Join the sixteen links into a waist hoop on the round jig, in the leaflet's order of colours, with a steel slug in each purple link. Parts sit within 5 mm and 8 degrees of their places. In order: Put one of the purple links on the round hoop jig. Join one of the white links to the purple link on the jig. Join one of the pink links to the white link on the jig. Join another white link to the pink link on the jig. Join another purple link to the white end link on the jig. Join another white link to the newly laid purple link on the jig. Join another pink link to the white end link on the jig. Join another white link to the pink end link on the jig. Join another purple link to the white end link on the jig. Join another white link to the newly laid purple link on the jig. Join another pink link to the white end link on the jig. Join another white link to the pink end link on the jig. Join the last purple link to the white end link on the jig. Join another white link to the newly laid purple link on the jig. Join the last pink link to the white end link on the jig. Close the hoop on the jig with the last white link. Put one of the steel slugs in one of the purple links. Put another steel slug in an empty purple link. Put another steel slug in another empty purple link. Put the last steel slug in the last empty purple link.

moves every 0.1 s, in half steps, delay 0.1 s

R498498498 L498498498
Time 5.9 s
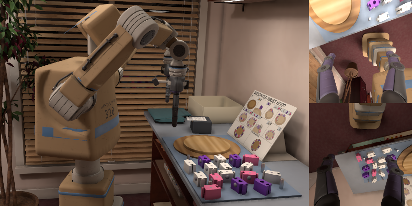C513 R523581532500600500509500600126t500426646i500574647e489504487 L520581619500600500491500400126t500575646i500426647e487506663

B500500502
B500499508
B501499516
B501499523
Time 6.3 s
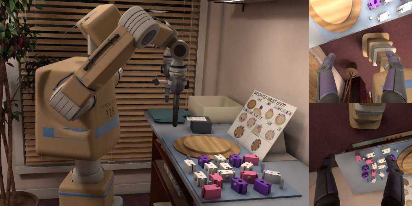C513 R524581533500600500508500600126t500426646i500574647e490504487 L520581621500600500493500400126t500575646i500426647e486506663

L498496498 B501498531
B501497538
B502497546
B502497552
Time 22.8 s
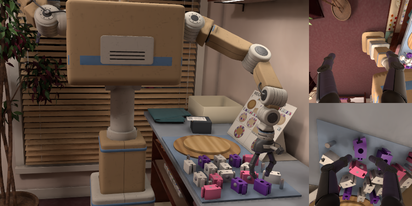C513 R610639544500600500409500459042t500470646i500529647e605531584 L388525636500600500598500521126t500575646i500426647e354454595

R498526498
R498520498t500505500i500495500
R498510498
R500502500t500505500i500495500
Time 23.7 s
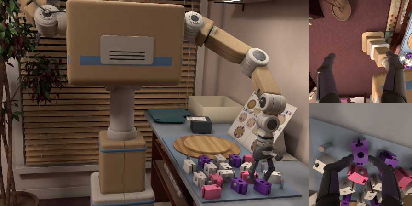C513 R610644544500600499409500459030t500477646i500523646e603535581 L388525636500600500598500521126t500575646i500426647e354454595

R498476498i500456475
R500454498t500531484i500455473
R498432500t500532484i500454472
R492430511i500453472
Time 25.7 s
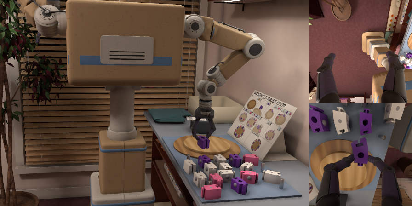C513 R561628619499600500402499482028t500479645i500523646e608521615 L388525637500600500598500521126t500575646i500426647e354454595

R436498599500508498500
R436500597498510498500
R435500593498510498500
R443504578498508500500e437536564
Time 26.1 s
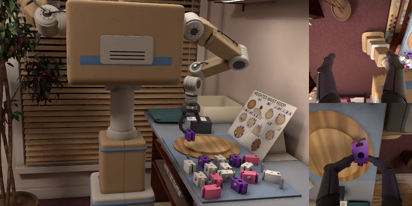C513 R548628641500600501401500489028t500479645i500523646e598535628 L388525637500600500598500521126t500575646i500426647e354454595

R457512559e449520552
R475514534500502498500
R490508512
R498502500
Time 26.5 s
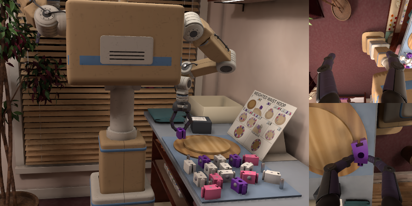C513 R540630652500600499400500492028t500479645i500523646e587541638 L388525637500600500598500521126t500575646i500426647e354454594

hold
hold
hold
hold
R499498496
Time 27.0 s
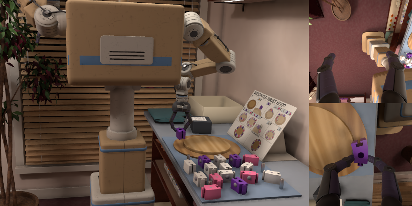C513 R540631652500600500400500492028t500479645i500523646e587542638 L388525637500600500598500521126t500575646i500426647e354454594

R499498494
hold
hold
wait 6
R502498498500502502500
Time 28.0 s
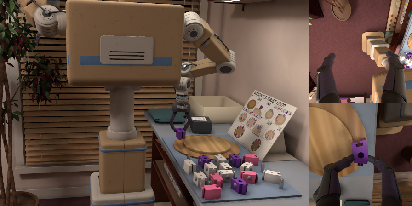C513 R540631652500600500400500492028t500479645i500523646e587542638 L388525637500600500598500521126t500575646i500426647e354454594

R502500498498502502500
R502502498
R502504500498502500500
R502504500
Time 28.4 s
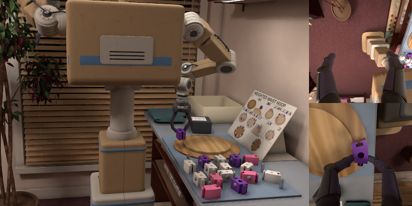C513 R540631652499600499400499493028t500479645i500523646e587541638 L388525637500600500598500521126t500575646i500426647e354454594

R500506498498502502500
R500508498
R500508498500500500500
R500508498
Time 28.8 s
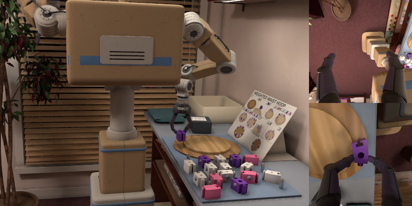C513 R540633652498600497400498494028t500479645i500523646e587542637 L388525637500600500598500521126t500575646i500426647e354454594

R500508498
R500506498
R500506498
R500508498
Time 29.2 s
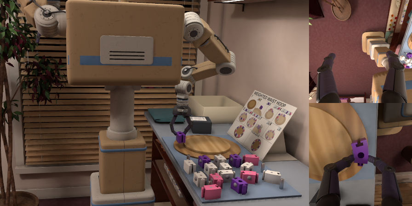C513 R540636652499600497400499494028t500479645i500523646e587543637 L388525637500600500598500521126t500575646i500426647e354454594

R500508498
R500508498
R499508496
R499508496
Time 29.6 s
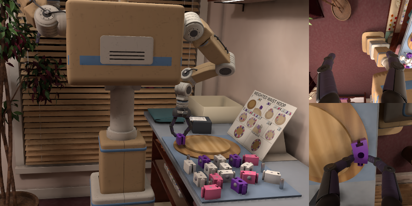C513 R540638652499600497400499494028t500479645i500523646e586544637 L388525637500600500598500521126t500575646i500426647e354454594

R500508498
R500508498
R500508498
R500508498
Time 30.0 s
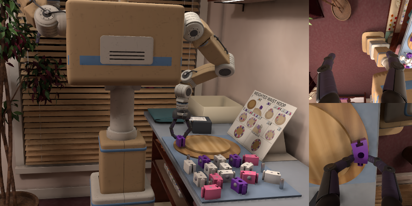C513 R540641652499600497400499494028t500479645i500523646e586545636 L388525637500600500598500521126t500575646i500426647e354454594

R500506498
R500504498
hold
hold
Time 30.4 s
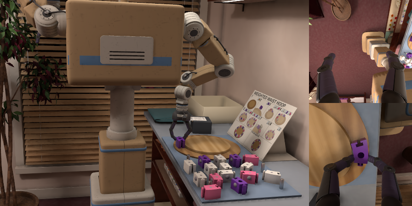C513 R540643652499600497400499494028t500479645i500523646e585546636 L388525637500600500598500521126t500575646i500426647e354454594

hold
R502498500t500518493i500471488
Rt500502500i500497500
R500498498t500498500i500502500
Rt500496500i500503500
Ri500503499
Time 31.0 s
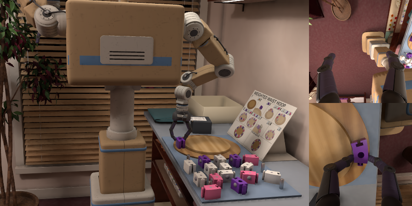C513 R540643652499600497400499494032t500477646i500525647e585546636 L388525637500600500598500521126t500575646i500426647e354454594

hold
Rt500498500
Rt500498500i500501500
R500490498t500497501i500501501
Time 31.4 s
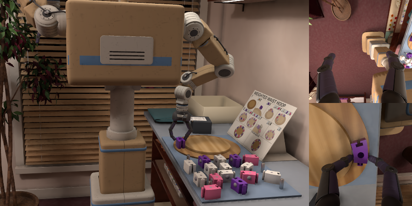C513 R540643652499600497400499494038t500473645i500528646e585546636 L388525637500600500598500521126t500575646i500426647e354454594

R500478498i500501501
R501462494
R502446484502500500500
R502444459502498500500
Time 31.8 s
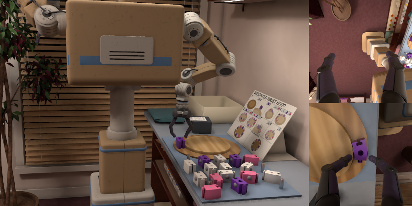C513 R540637651499600498400498494042t500471646i500529647e586544636 L388525637500600500598500521126t500575646i500426647e354454594

R505462424500496498500
R509480398500496498500
R509492385500496500500
R506498384500496500500
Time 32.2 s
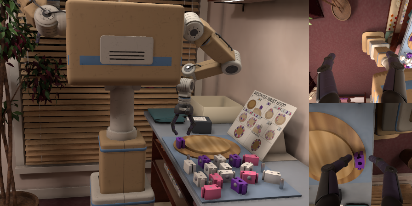C513 R541630637500600499400500492042t500471646i500529647e592541632 L388525637500600500598500521126t500575646i500426647e354454594

R508498381500494500500
R506498394
R506498418500496500500
R503498439
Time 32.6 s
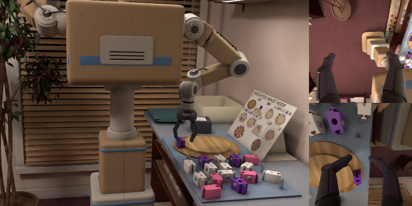C513 R543630611500600499401500488042t500471646i500529647e597542621 L388525636500600500598500521126t500575646i500426647e354454594

R502498447500498502500
R500498449500498502500e526480435
R501498451e519490426
R503500455502498502500e507502426
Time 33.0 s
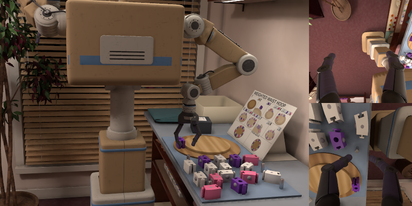C513 R543630599500600498401500486042t500471646i500529647e602539610 L388525637500600500598500521126t500575646i500426647e354454595

R504502461504496501500e497512428
R508502460e489514429
R506508463504498499500e485518444
R505526465e484518464
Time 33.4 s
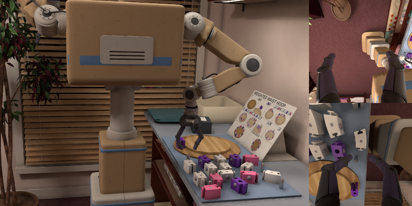C513 R544630589499600498401499484042t500471646i500529647e602541595 L388525636500600500598500521126t500575646i500426647e354454595

R504534471
R502522484
R499508496502500500500
hold
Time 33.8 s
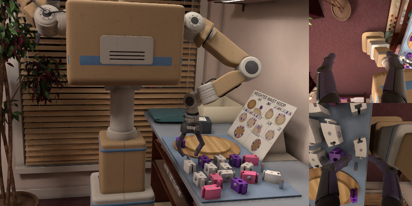C513 R545636584500600499401500484042t500471646i500529647e599544590 L388525637500600500598500521126t500575646i500426647e354454595

hold
R500498498
hold
R500500498
R500506498
R498514498500498500500
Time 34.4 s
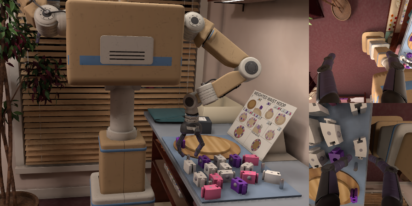C513 R545636584500600500401500484042t500471646i500529647e599544589 L388525637500600500598500521126t500575646i500426647e354454595

R498524498
R498528498
R500526498
R500520498t500506500i500495500
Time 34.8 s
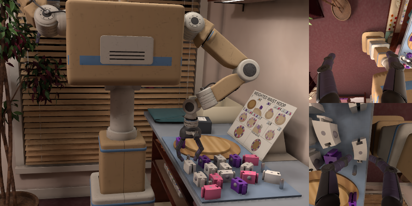C513 R544642584500600500401500483042t500471646i500529647e598546590 L388525637500600500598500521126t500575646i500426647e354454595

R500512498
R500506498t500506500i500495500
Rt500501500i500495500
Rt500510497i500487496
